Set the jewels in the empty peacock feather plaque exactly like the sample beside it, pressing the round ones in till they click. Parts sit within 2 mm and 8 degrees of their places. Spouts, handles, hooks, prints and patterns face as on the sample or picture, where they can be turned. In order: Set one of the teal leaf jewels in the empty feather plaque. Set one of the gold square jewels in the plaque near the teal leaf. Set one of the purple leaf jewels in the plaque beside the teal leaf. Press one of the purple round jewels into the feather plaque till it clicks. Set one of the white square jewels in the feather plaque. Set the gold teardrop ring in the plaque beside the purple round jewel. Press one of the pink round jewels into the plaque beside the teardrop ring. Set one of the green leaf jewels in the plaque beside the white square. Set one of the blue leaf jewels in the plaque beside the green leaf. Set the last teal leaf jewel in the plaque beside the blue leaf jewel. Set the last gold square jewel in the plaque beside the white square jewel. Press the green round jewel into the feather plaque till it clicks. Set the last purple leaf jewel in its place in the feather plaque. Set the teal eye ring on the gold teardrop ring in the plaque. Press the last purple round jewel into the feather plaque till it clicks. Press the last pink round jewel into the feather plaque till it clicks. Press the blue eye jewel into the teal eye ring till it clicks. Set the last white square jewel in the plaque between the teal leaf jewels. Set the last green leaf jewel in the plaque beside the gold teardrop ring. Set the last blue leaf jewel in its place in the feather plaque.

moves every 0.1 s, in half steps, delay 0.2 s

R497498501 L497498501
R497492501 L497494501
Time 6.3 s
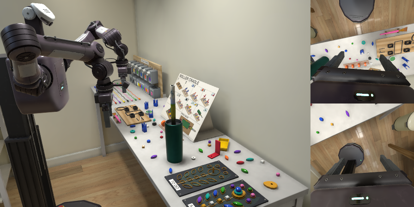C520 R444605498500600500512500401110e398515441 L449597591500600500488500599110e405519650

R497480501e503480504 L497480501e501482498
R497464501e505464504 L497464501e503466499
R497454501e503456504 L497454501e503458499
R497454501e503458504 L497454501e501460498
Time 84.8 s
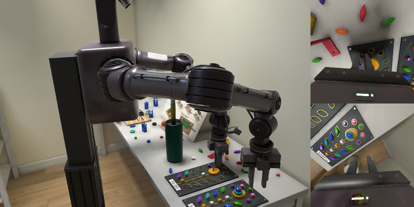C520 R577639429500600500599500488029e526540383 L559663495500600500514500401013e525559552

hold
hold
hold
L497496501500500500510
L497498501500500500507
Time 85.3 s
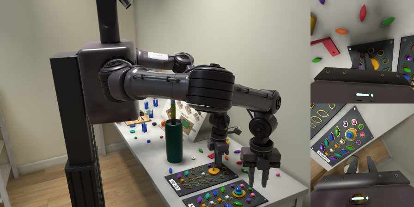C520 R576639429500600500599500488029e526540383 L559663495500600500514500401013e525558551

hold
hold
hold
hold
hold
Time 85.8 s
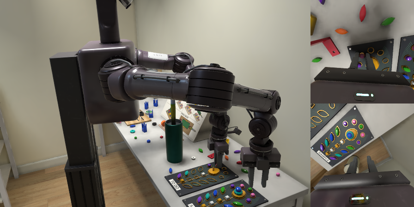C520 R576639429500600500599500488029e526540383 L559663495500600500514500401020e525558551

hold
R499498513498496499500e510494511 L495482506
R502500525498490499500e518496522 L491462514500500500514
R505500546500482500500e528500535 L485444537500498500500
R508502563500476500500e536500550 L473436562500496500500
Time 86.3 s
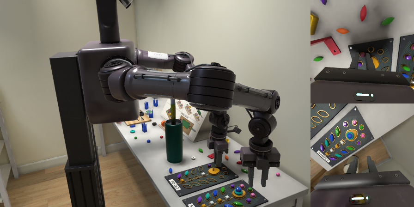C520 R577639432500600500600500493029e527539385 L558657497500600500514500401020e525555554

R512504574500472500500 L465440579500496500500
R510506578500468500500 L459452589500494500500
R511508576501468498500 L458460591500494500500
R511510576501470498500 L457468592500494500500
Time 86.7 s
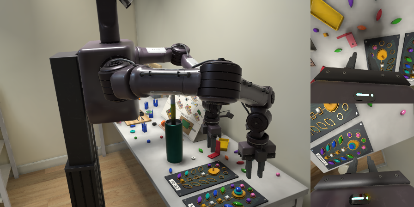C520 R579641448500600500599500516029e534539396 L550645514500600500518500402034e521547572

R511514576500470500500 L456476594500494500500
R511516576500470500500 L456480599502494501500
R511520576500470500500e524508580 L453484600501494503500
R512524574501468498500 L454488598499494502500e426486574
